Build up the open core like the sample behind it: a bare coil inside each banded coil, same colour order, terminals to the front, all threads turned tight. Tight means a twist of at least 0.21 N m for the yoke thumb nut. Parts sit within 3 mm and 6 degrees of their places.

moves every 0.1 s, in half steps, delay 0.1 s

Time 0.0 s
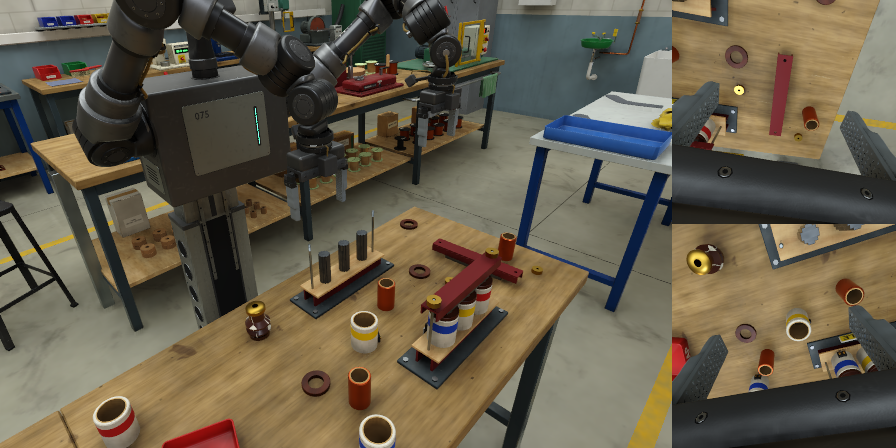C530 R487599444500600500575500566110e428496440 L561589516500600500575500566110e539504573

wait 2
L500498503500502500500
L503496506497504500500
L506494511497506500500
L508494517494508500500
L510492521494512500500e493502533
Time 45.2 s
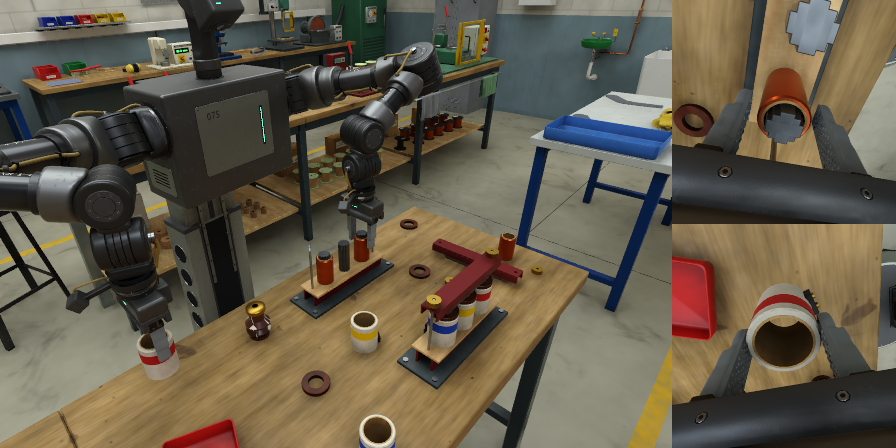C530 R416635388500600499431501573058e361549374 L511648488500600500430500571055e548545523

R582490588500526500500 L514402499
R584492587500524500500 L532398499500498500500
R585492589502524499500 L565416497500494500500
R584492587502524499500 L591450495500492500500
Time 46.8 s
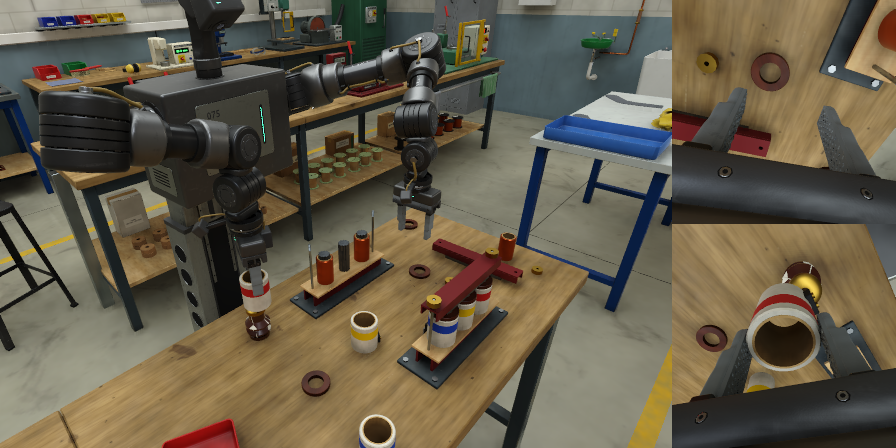C530 R452632425500600500463500593058e417537382 L545641486500600500424500565065e553541539

B515500519
R503498500 B530501537
L507506500 B540502551
R514502500 L512510499499498503500 B540502551
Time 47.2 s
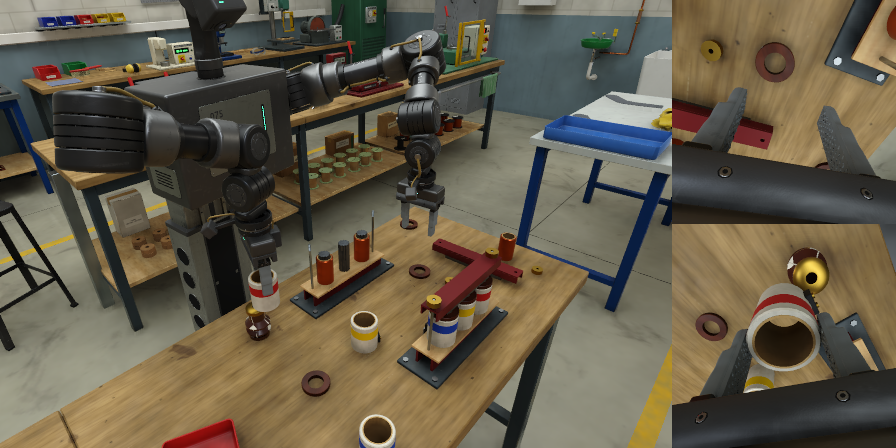C530 R460631424501600500458501591058e429537379 L549640489501600500421501561065e557541542

B532501540
B517500520
hold
R477494503 L479488502
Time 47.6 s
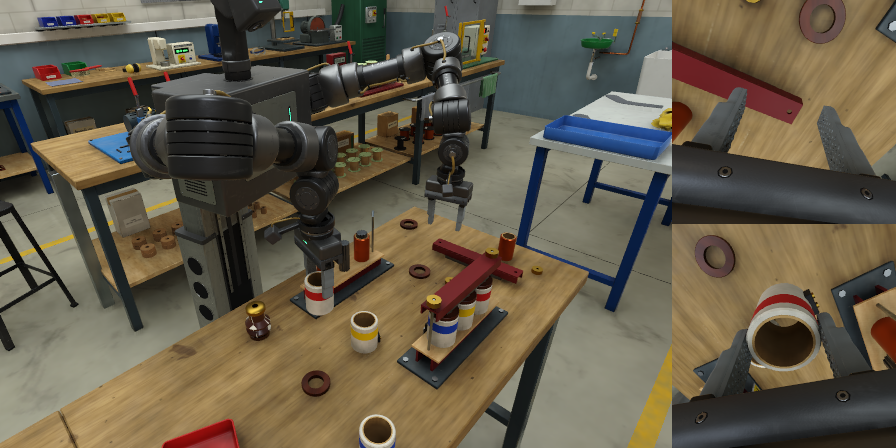C530 R487633422498600500448499585058e457537375 L567642497499600500414499551065e565542552

hold
hold
hold
hold
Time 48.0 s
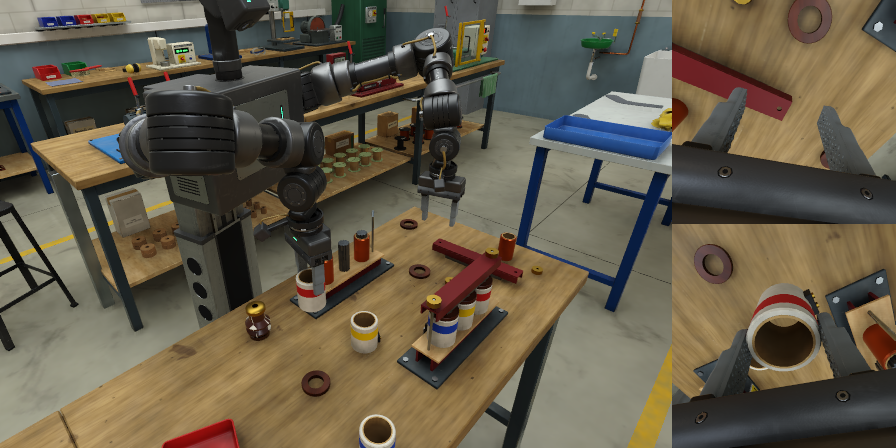C530 R481631423501600500448501585058e456537374 L563639498501600500414501551065e565541551

L504502498
hold
R491492505
hold
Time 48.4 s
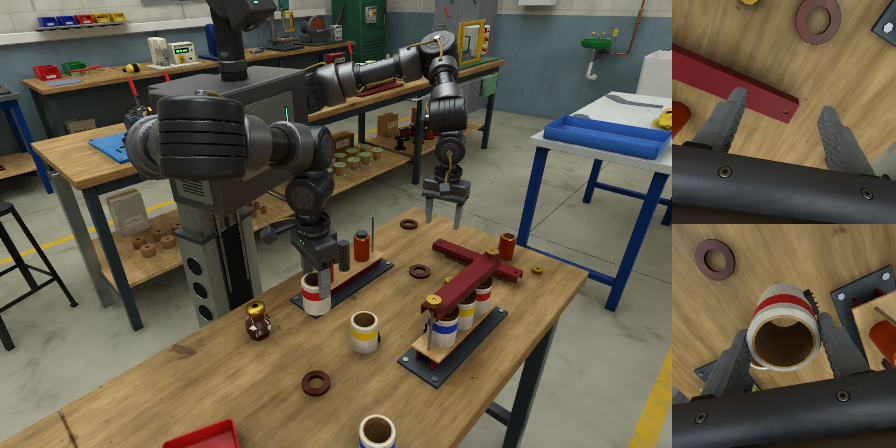C530 R484632422500600500448500586058e456537374 L565641497500600500414500551065e565542551

R505498502 L506502499
R514492522 L530502501
R522482552 L556500505
R531470583 L584498511
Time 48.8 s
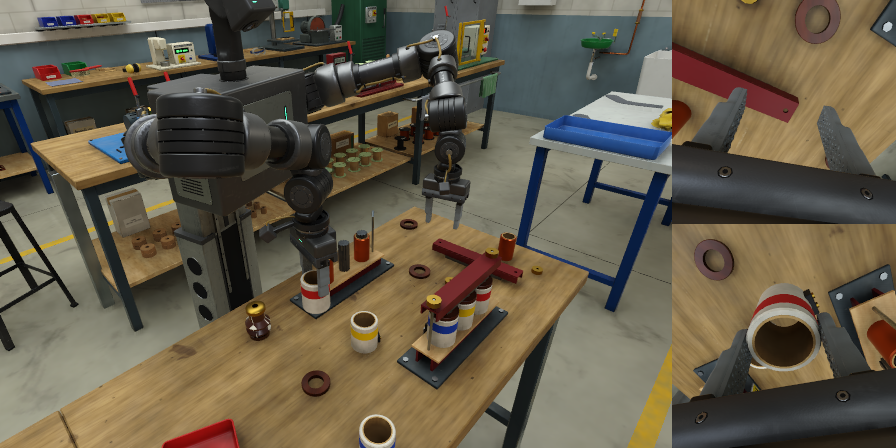C530 R484632423500600500448500586058e457537375 L566641497500600500414500551065e565542551

R539466599 L604500514
R544464603 L613502514e504522491
R546466602 L615502511e504528482
R543466602 L612504508e502530470
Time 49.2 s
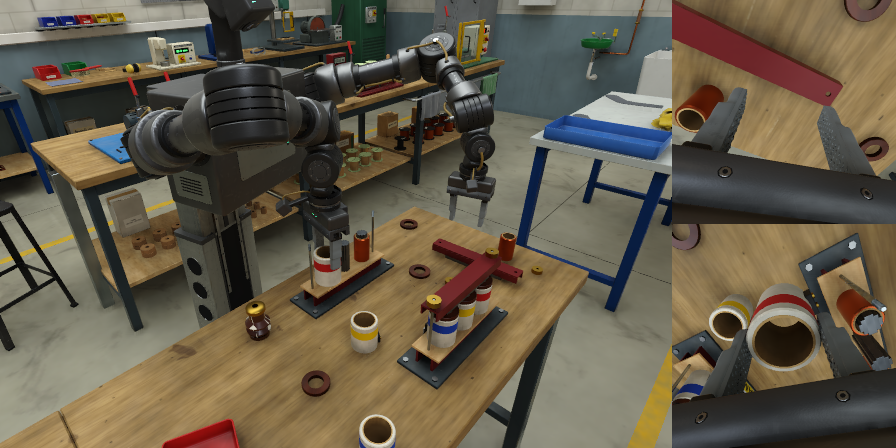C530 R490627438500600500448500586058e471532389 L582641499500600500414500551065e565544551

R540466601 L610504509e501538457
R540464601 L601514509e499546449
R543464602 L588524509
R544466603e536476596 L561534505
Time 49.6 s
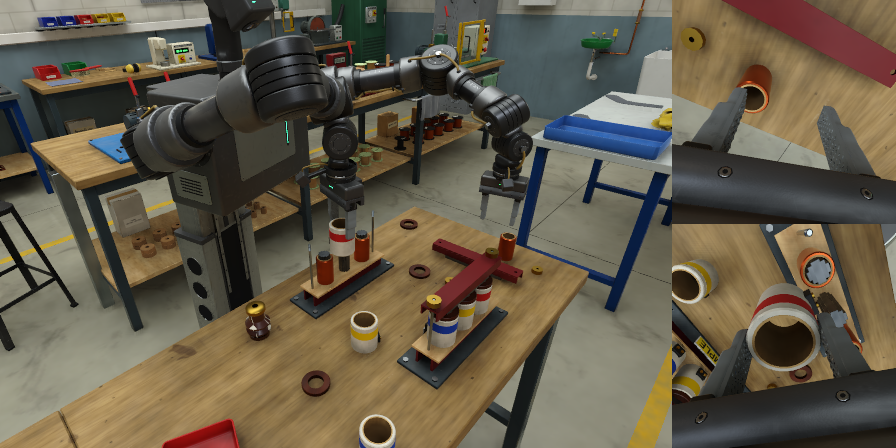C530 R499620460500600500448500586058e481527406 L606642501499600500414500551065e566551543

R543468602e530478599 L535536502
R540474601e527484601 L512526501
R539486599e527496596 L503512501
R527518571e526520570
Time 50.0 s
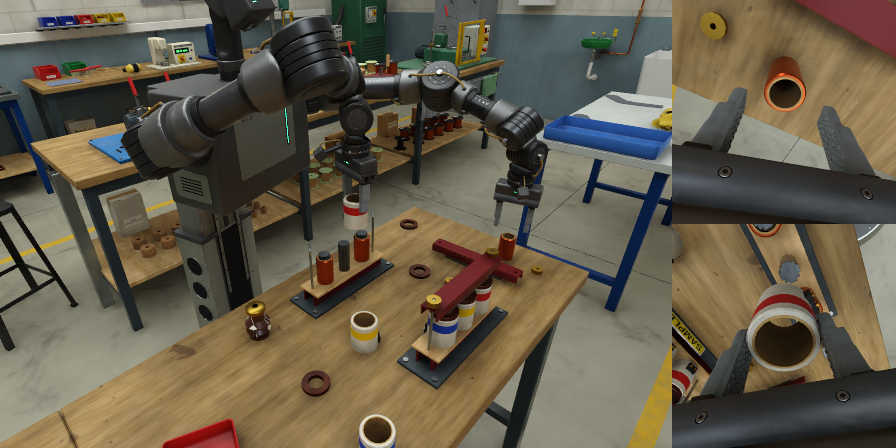C530 R508614479499600500448500586058e488523425 L614648502499600500414500551065e565559536

R513554534e527542536
R502568504e523548506
R499556494e517538498
R498532496e510522502
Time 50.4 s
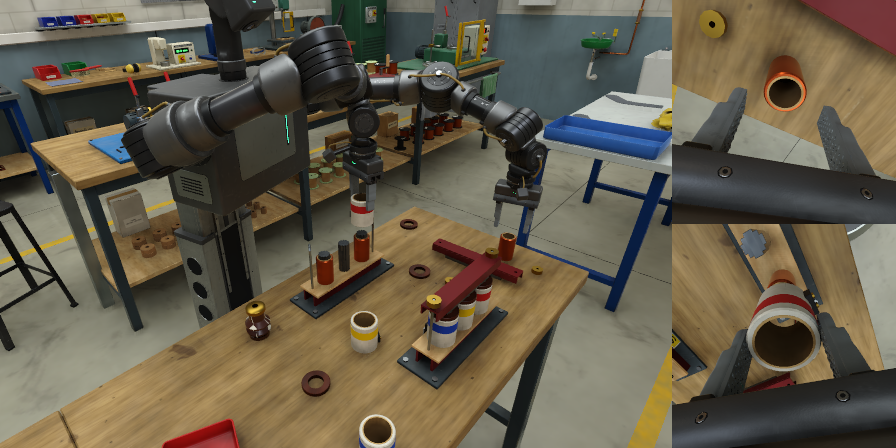C530 R511620489500600499448500586058e493529435 L614649502500600500414500551065e565559536

hold
R499500503
hold
hold
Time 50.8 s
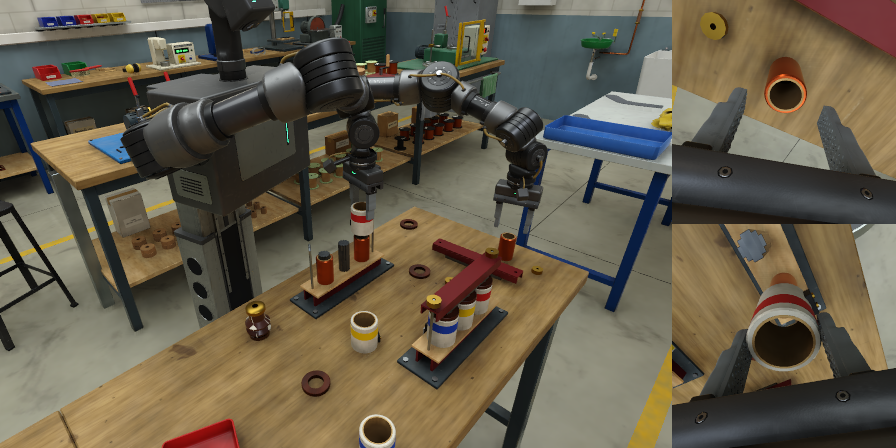C530 R511626489500600500448500586058e494532435 L614649502500600500414500551065e565559536

hold
hold
R497496499
hold
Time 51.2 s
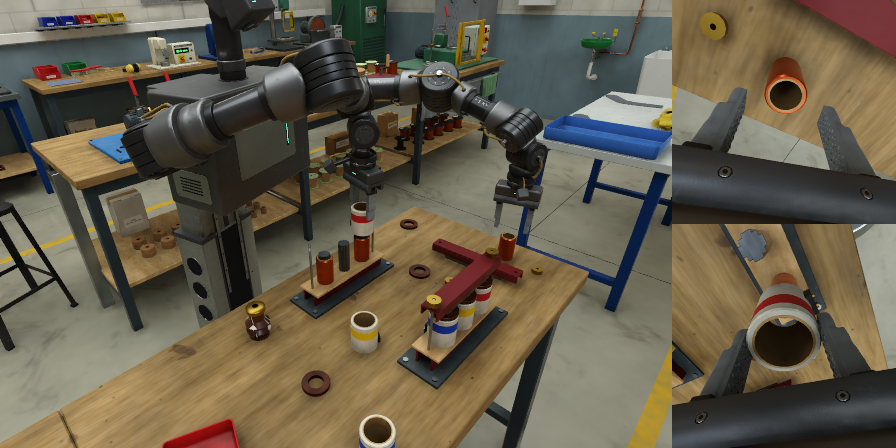C530 R511626488500600500448500586058e494532435 L614649501500600500414500551065e565559536

L499498498
hold
hold
hold
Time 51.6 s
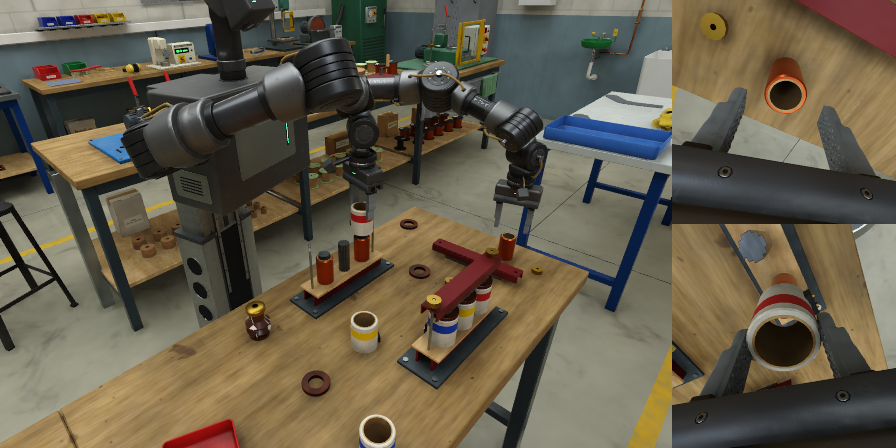C530 R511626488500600500448500586058e494532435 L614649501500600500414500551065e565559535

R500506500500502500500 L498526501
R500512500500504500500 L498552501
R499518498 L498562501
R500516500 L500548500500500500464
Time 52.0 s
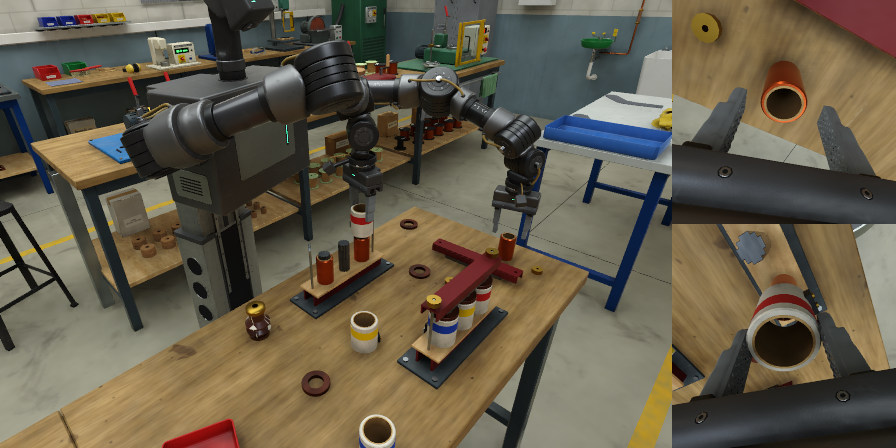C530 R511628488500600500449500586058e495533435 L614655501500600500414500551065e565562535

R500518500 L500526500
R498520501 L498510501
R497530499
R497544499
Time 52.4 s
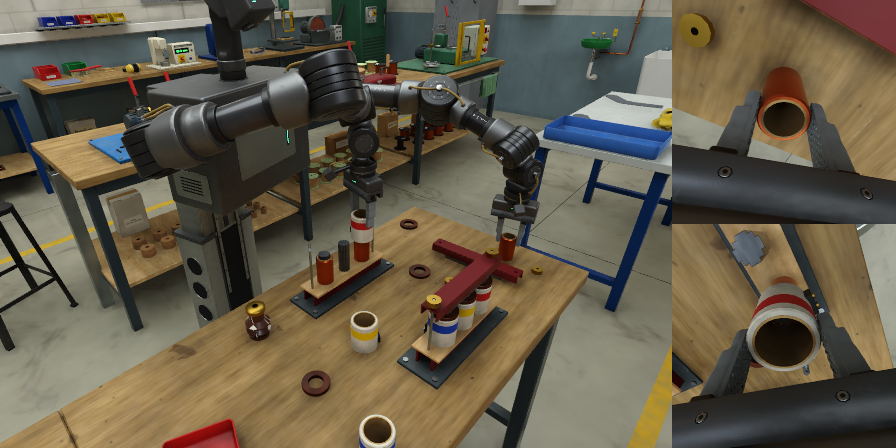C530 R511632488500600500450500586058e496536435 L614660502500600500414500551042e564567534

R500554500
R500558500
R498550501e510536511
R498540501e507528510
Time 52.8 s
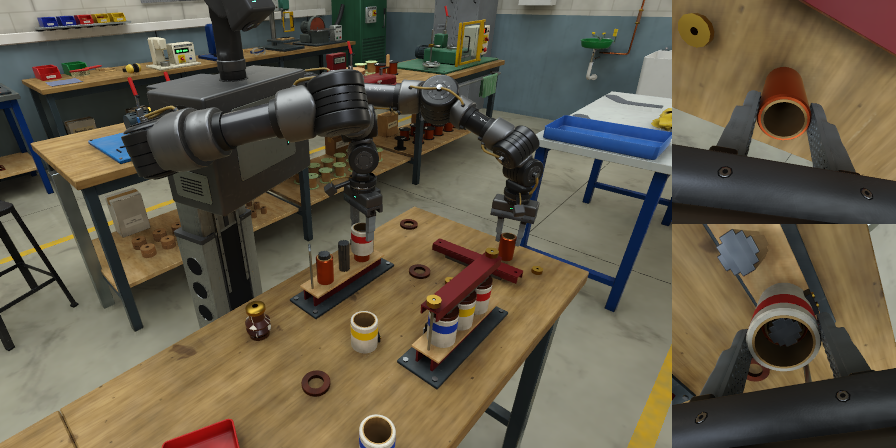C530 R511643488500600500450500586058e498544436 L614660502500600500414500551042e564567534

R500524500e504514507
R500514500
hold
hold
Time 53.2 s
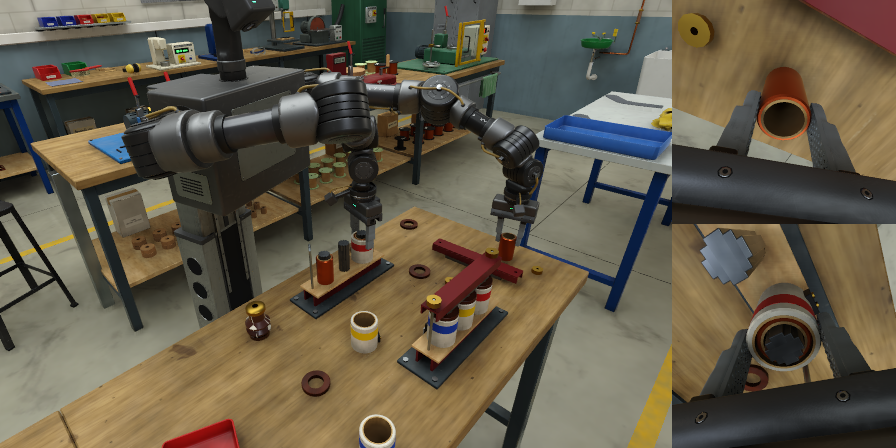C530 R511648488500600500450500586058e499547437 L614660502500600500414500551042e564567534

R497500499500500500513
hold
hold
R500500500
R500494500500500500509 L497494499
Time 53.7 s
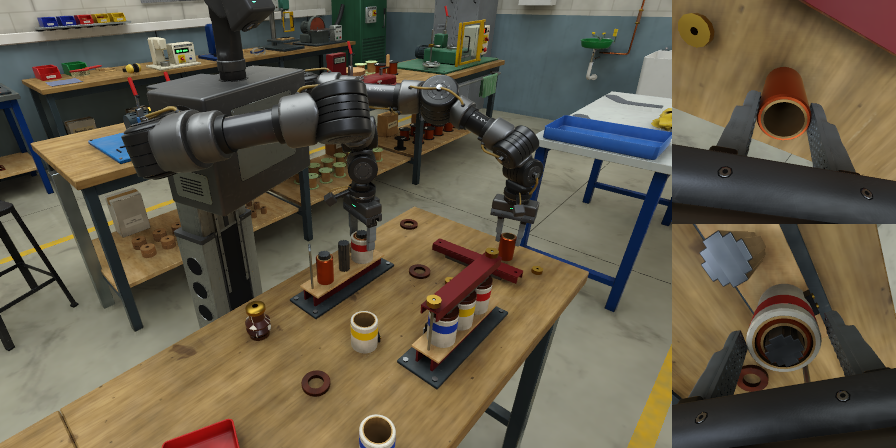C530 R511648488500600500450500586071e499548437 L614660502500600500414500551042e564567534

R499464498 L487466497
R499432489 L472432494
R499430453500502500500 L446410487
R496452412500504500500 L417412482
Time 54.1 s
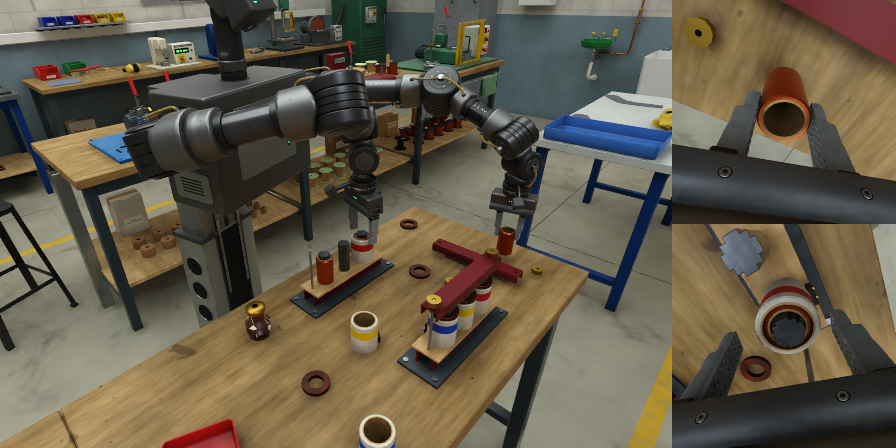C530 R511640487500600500450500586080e498543435 L611652501500600500414500551042e565562537

R498478382e463474397 L401418477
R500494372500504500500e460484395 L394426473
R500504372500506500500e457494398 L392442474
R499504375e453502398 L384456476
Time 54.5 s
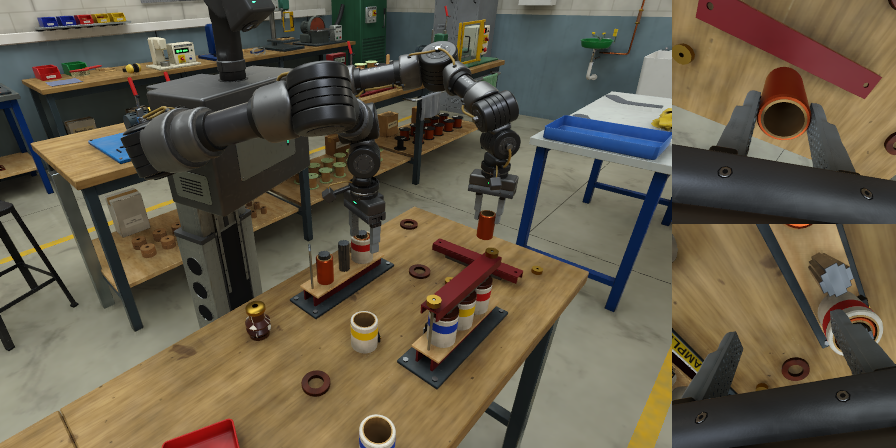C530 R511636468500600500452500588080e491537418 L595639497501600500414500551042e566548547

R497506376500506500500e448502407 L380468476
R497506376 L376474473e489466492
R499504375498506501500 L375476471e486460482
R500504372 L374476472501498502500
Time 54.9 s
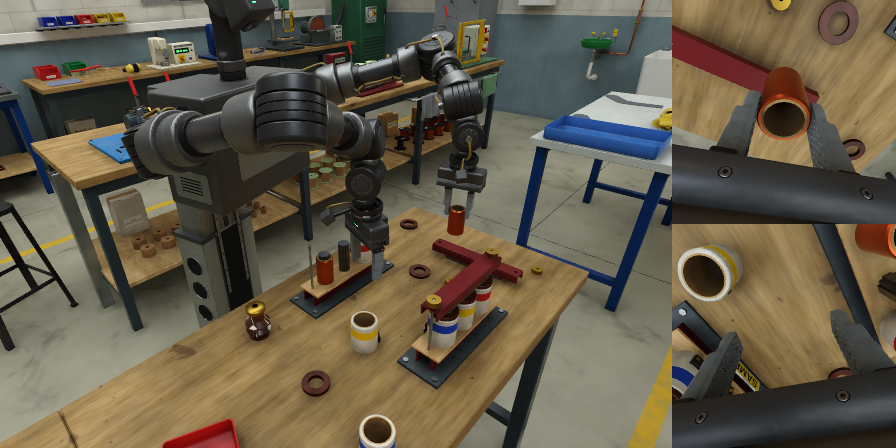C530 R511637444500600500455500589080e482538399 L573632492501600500414501551042e565542549

R499504375500506500500 L375476471
R499506375 L376476473
R500506377500506500500 L377476471
R497506376e450504456 L376476473
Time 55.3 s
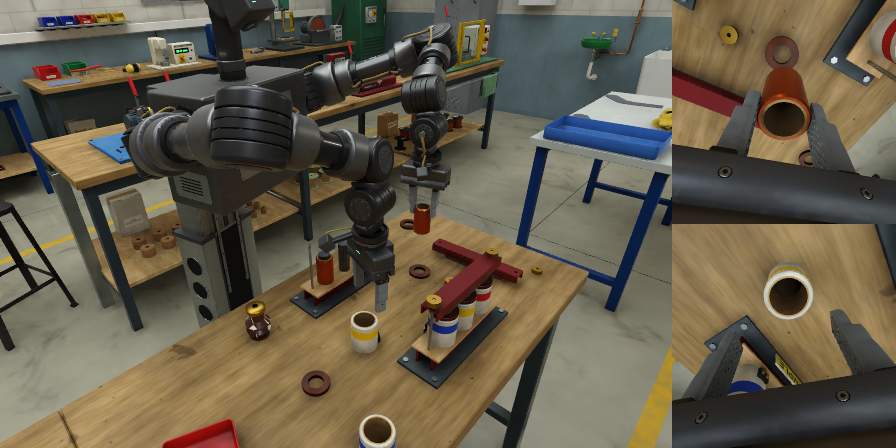C530 R511638417500600501458499591080e470539385 L547627487501600500414501550042e562536543

R499504375497506499500e453502461 L374478472
R501504374 L375476474
R500504377499504498500e459524463 L376478473
R499506375500504500500e463528467 L378480472
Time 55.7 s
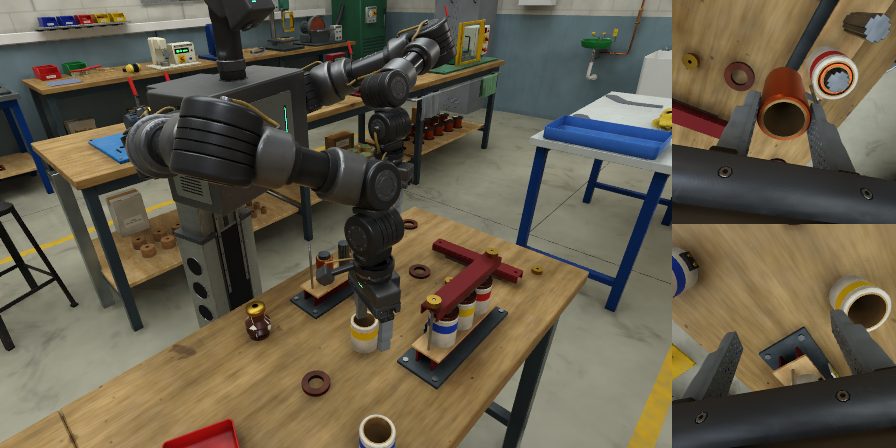C530 R511639396500600500461500592080e460540376 L526623482500600500414500550042e556532530

R499508375500506500500e471526474 L383490472
R500510377e481530480 L395502475
R498518386497506499500e493536486 L427520485
R499528402 L459530494
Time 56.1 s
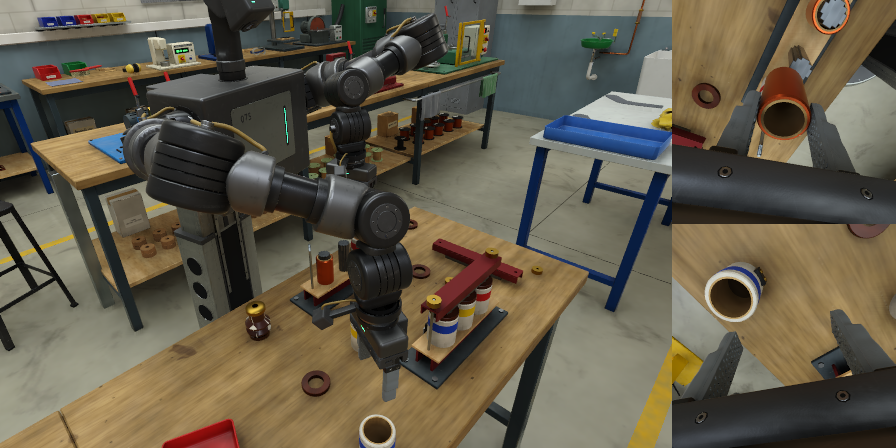C530 R511641369500600501463499593080e455545371 L502621476500600500414500550042e547529514

R502536434 L486524498
R504538464
R501526488500500500500
R499512498
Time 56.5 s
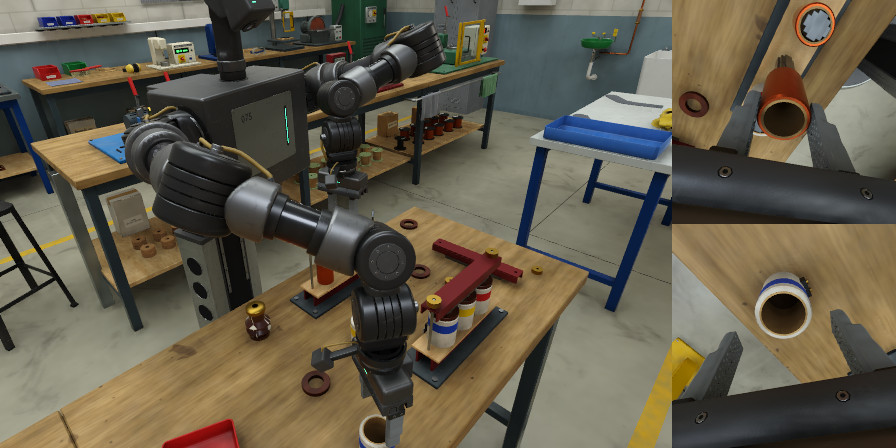C530 R511648357500600500465500594080e455552370 L499625476500600500414500550042e545532509

hold
hold
hold
hold
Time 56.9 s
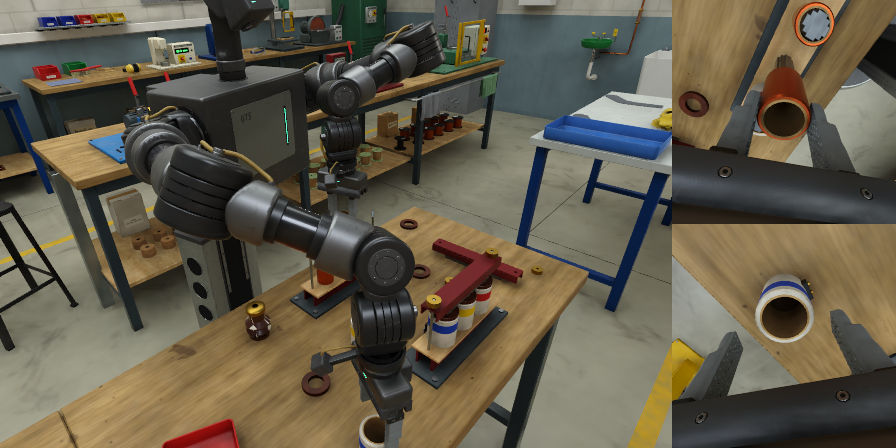C530 R511648357500600500465500594080e456553370 L499625476500600500414500550042e545532509

hold
R499498503 L501500502
hold
R501498502
hold
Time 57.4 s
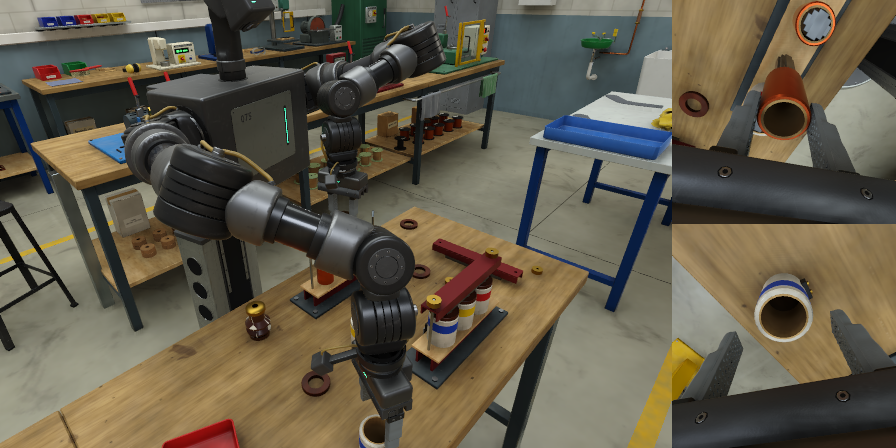C530 R511648357500600500465500594080e456553370 L499625476500600500414500550042e545532509

hold
hold
R498528501 L498502501
R498554501 L498506501
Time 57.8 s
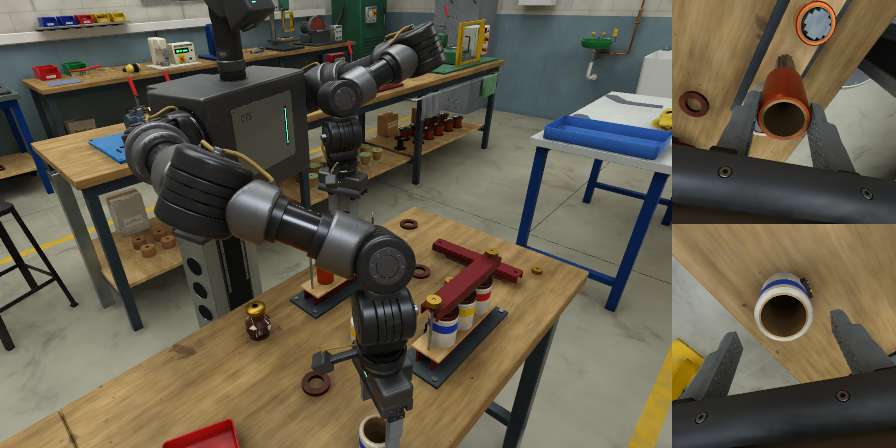C530 R511648357500600500465500594080e456553370 L499625476500600500414500550042e545532509

R498564501 L498512501
R499548498500500500464 L500514500
R500528500 L500516500
L498518501e499510494
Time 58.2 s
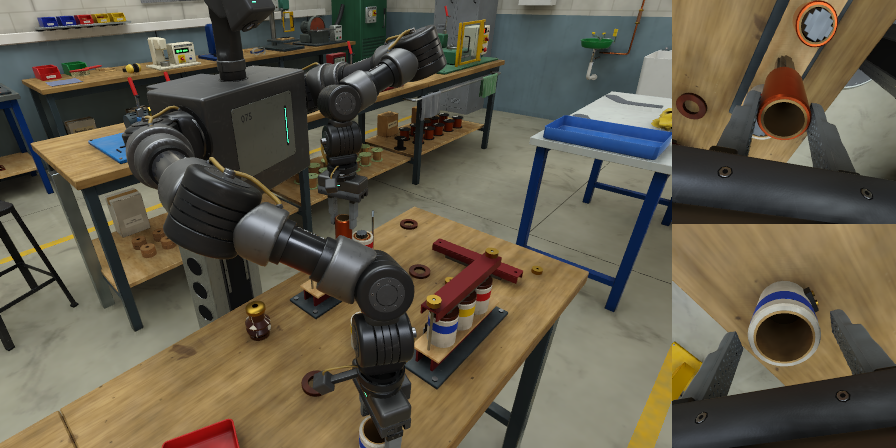C530 R511658357500600500465500594080e457560370 L499628476500600500414500550042e545534508

L498532501e501522488
L498548501e503536483
L500562500e503552480
L500566500e504556482
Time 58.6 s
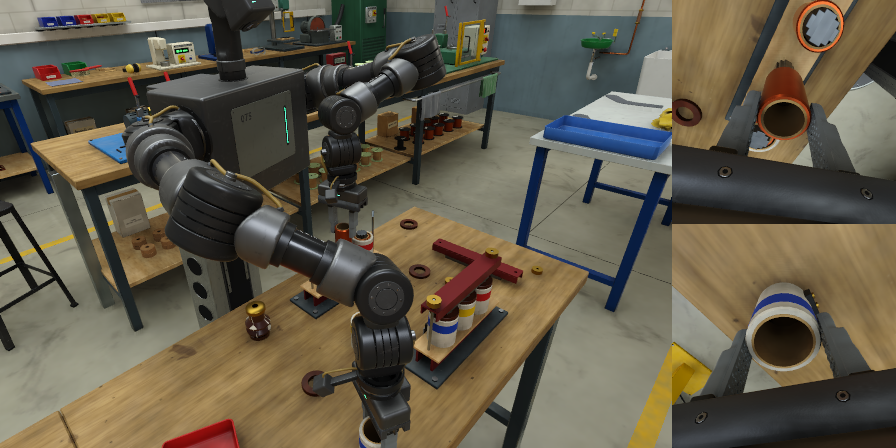C530 R511660357500600500465500594058e458561370 L499635476500600500414500551042e545539506

L500560500e503552485
L500550500e500544487
L500532500
R498498501 L501518502
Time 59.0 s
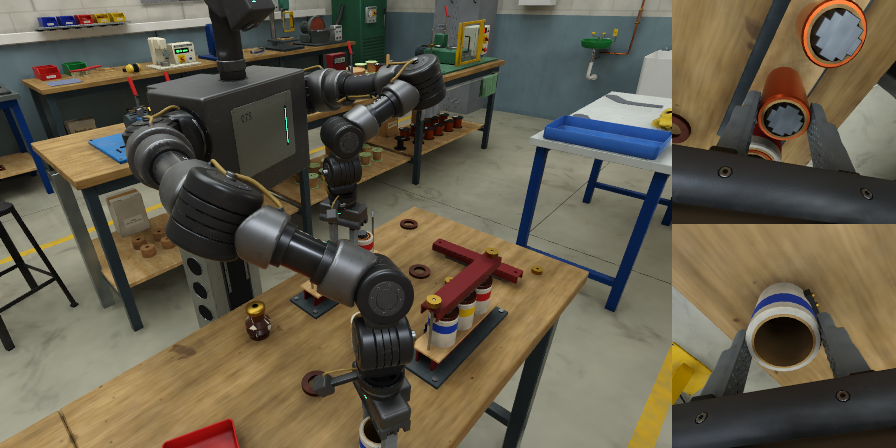C530 R511660357500600500465500594058e458561370 L499647476500600500414500550042e546549503

hold
hold
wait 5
R497466511 L498500501500500500513
R492434524
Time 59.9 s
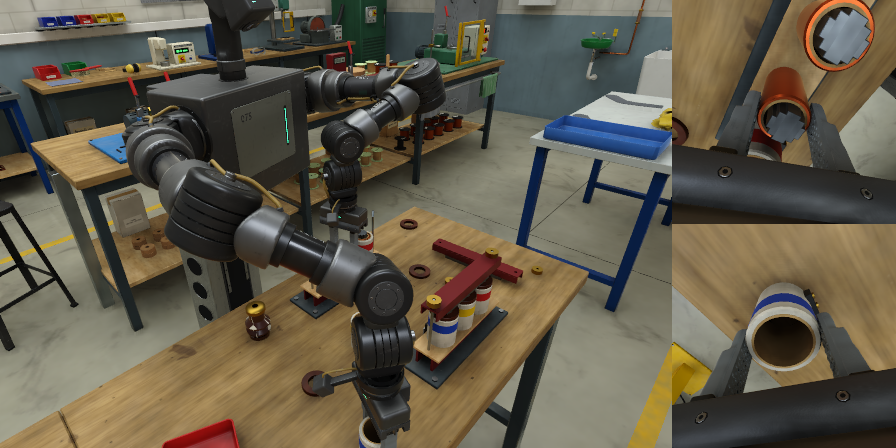C530 R511660357500600500465500594058e457561370 L499648476500600500414500550042e546551502

R490412550499498498500
R484416573500496500500 L499500503
R481424590500494500500
R480430598
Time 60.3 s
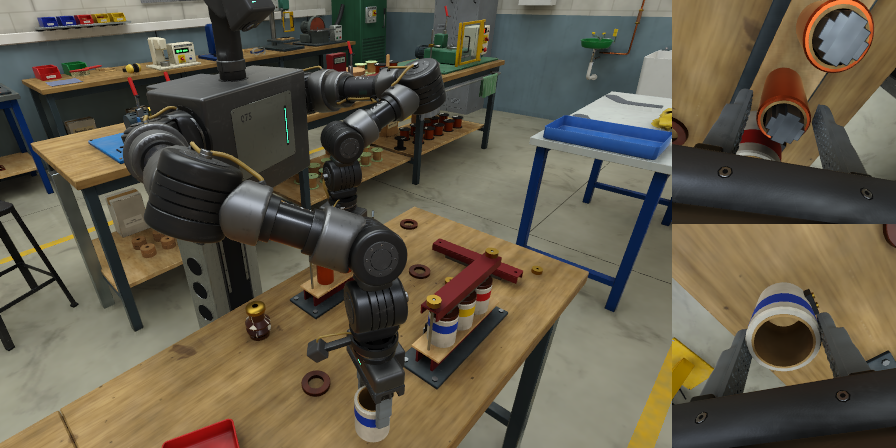C530 R509649363500600500465500594058e452552368 L499648476500600500414500550055e546551502

R478438603500494500500
R476444607501494502500 L500494500
R474452608501494502500e504464512 L498466501
R476454611501494502500e514460520 L504436503500500500524
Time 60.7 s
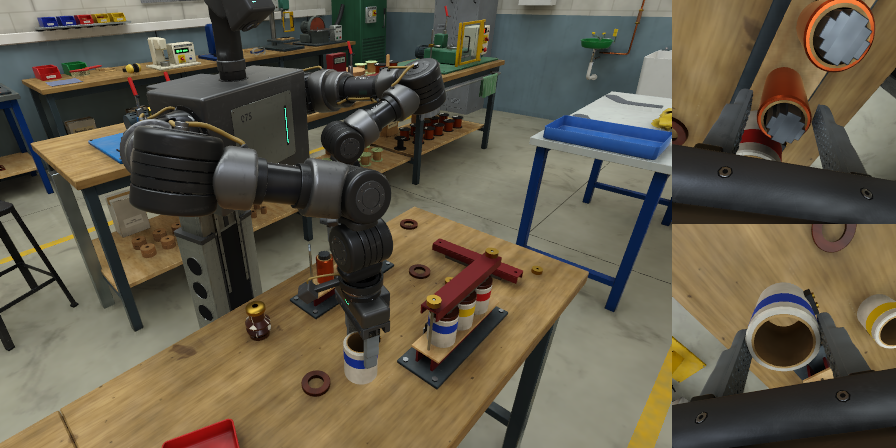C530 R505635384500600499461501592058e450544368 L499648476500600500414500550055e546551502

R477458613500494500500e523446531 L529418508
R476460616500494500500e527446536 L558422513500502500500
R476462616502494499500e529450539 L585436517500504500500
R476462616503494501500 L599450519500506500500
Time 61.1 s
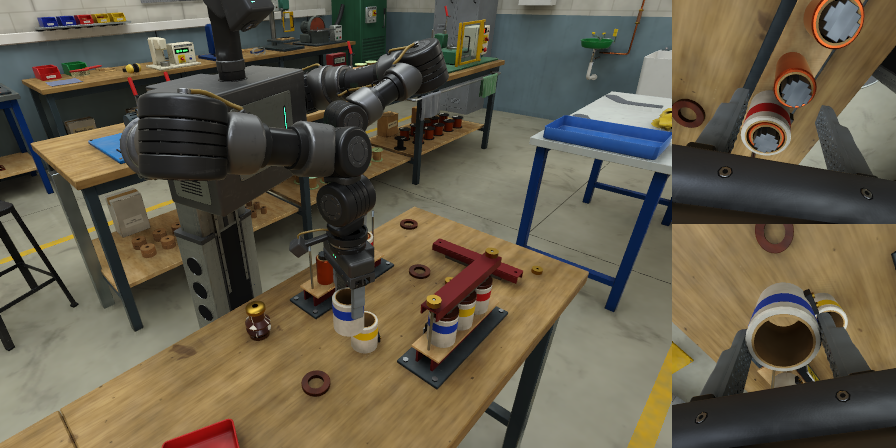C530 R500627404500600499457501590058e453535373 L504635477500600500414500551069e548539510

R477462613501494502500 L607460520
R476462611501494502500 L605470521500504500500
R475462614501494502500 L595504519500504500500
R475462614503494501500 L585542517499504498500
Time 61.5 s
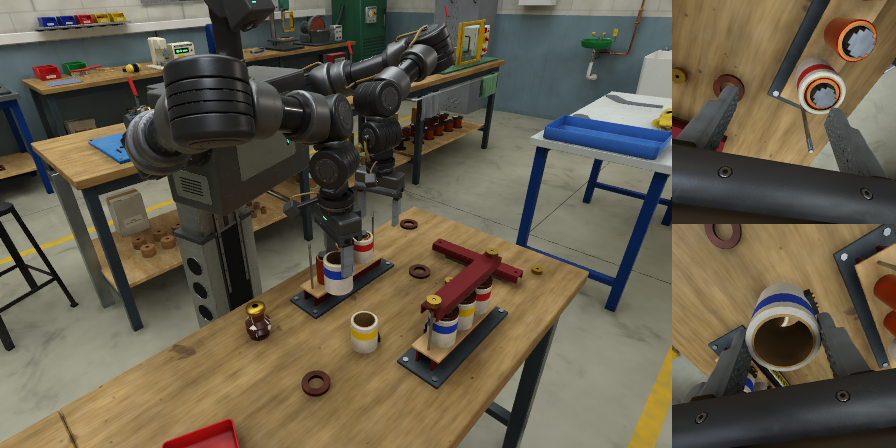C530 R495620426500600499454501589058e460528382 L523626480499600500415500553079e556534527

R475464614500494500500 L575574516499504498500
R477468613500494500500e545458580 L569586512500504500500e525560519
R475482614501494502500e552466588 L564594512500504500500e521564514
R475500609501494502500e555484586 L560594512
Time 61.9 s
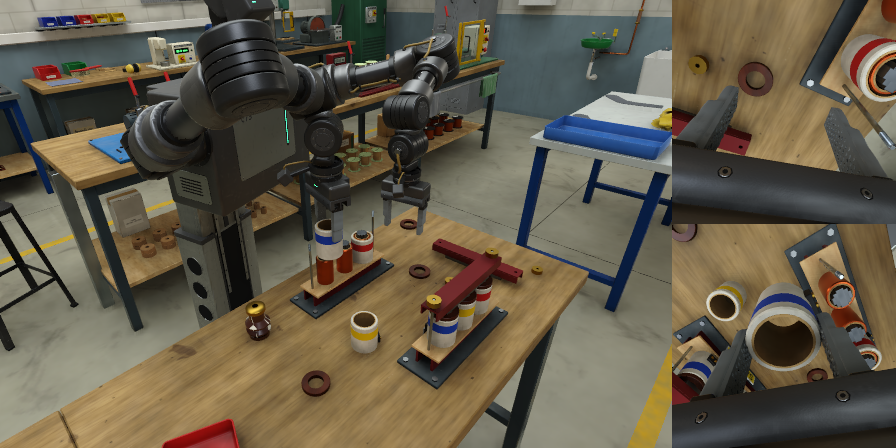C530 R491614447500600499450501587058e469521395 L539638483499600500417500556079e561543534

R481534582e560518570 L550590510499502498500
R488562551e558544547 L539582507
R495568521e545552522 L523566502
R498552505e530542510 L511550499
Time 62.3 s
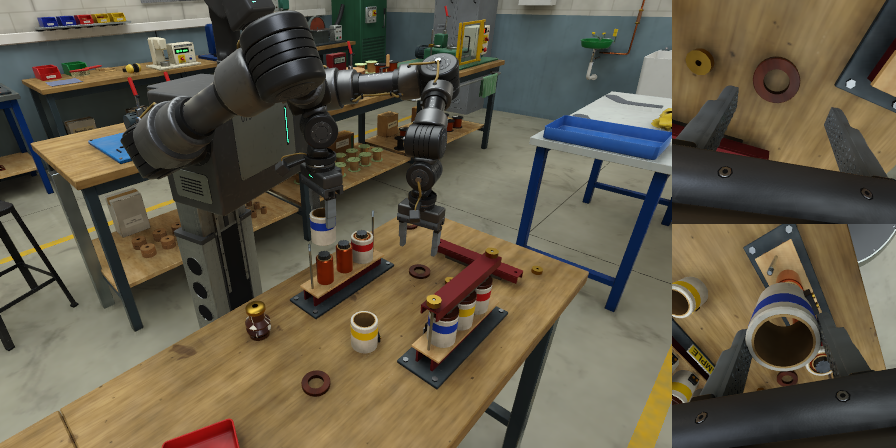C530 R487619464500600499448501585058e480522409 L549655486499600500418500557079e564555536

R498528501e514524502 L502528499
Re504508500
hold
hold
